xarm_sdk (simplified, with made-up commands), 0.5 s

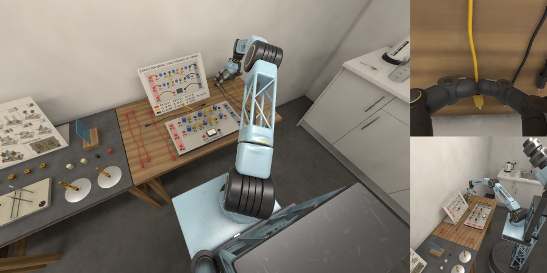R 884 -451 28, 20 7 -98, -1 100 7, 0, tips 0 -13 157, 30 109 168, 0 6 160, -30 108 169. Base. Camera 5 172 789, 51 -24 -83, -43 -90 0
arm.set_servo_cartesian([884.2, -451.3, 28.3, 175.7, 11.3, 179.7])
arm.set_gripper_position(0)
arm.move_thumb(0.0, -13.2, 157.0)
arm.move_index(30.3, 108.9, 168.1)
arm.move_middle(0.0, 6.4, 160.0)
arm.move_ring(-30.3, 108.4, 168.7)
base.move(0.0, 0.0, 0.0)

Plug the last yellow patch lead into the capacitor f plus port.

arm.set_servo_cartesian([881.8, -451.1, 55.3, 175.7, 11.2, 179.7])
arm.set_gripper_position(1)
arm.move_thumb(0.0, -6.2, 154.1)
arm.move_index(30.3, 94.3, 176.1)
arm.move_middle(0.0, -5.9, 152.9)
arm.move_ring(-30.3, 94.3, 176.6)
base.move(-0.1, 0.0, 0.0)
